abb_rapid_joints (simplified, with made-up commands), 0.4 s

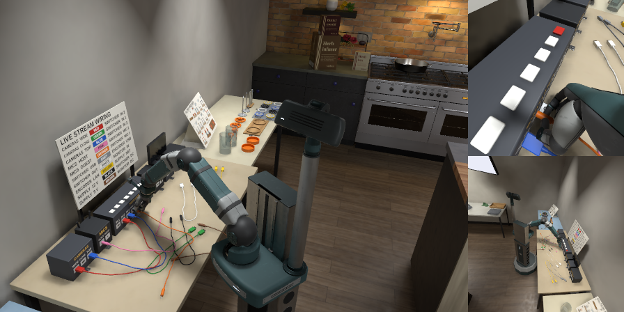R joints 78 50 84 27 80, 230 -631 886, 61 -4 -79, -70 -49 -52, 0, tips 16 35 105, 19 55 108, 7 45 63. Torso joints 647. Base. Camera 751 863 2043, -53 -70 -48, -81 58 3
MoveAbsJ [78.1,50.0,83.6,26.7,79.6], v10, fine, tool0;
g_MoveTo 0.0;
Set_thumb [16.1,35.2,105.4];
Set_index [18.7,55.5,107.8];
Set_middle [6.6,44.8,62.8];
Set_torso [647.2];
Set_base [0.0,0.0,0.0];

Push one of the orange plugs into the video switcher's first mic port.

MoveAbsJ [77.9,50.4,82.9,26.7,79.5], v20, fine, tool0;
Set_thumb [17.1,42.3,102.1];
Set_index [19.6,48.5,103.8];
Set_middle [6.6,44.9,62.7];
Set_base [0.1,0.0,0.0];
